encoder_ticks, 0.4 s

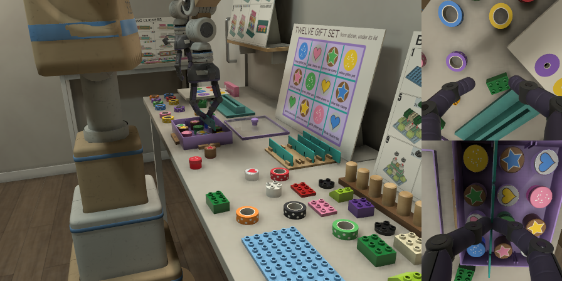R joints 92 -7 -113 98 -69 -1 15, 289 -47 66, 0 -5 -100, -100 -1 0, 0, tips 0 -7 145, 0 7 146. L joints 105 52 -118 125 -72 -2 29, 307 328 121, 0 0 -100, 66 75 0, 38, tips 0 27 146, 0 -27 147. Torso joints 590. Base. Camera 34 -1100 363, 23 92 -33, 96 -26 -5
3099,1964,761,3167,1261,2039,2215,0,0,-7,145,0,7,146,3247,2644,706,3472,1233,2026,2378,38,0,27,146,0,-27,147,590,0,0,2048

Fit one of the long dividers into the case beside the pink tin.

3098,1982,746,3187,1296,2019,2214,0,0,2,141,0,-8,139,3247,2645,706,3471,1233,2026,2377,38,0,27,146,0,-27,147,589,0,0,2048
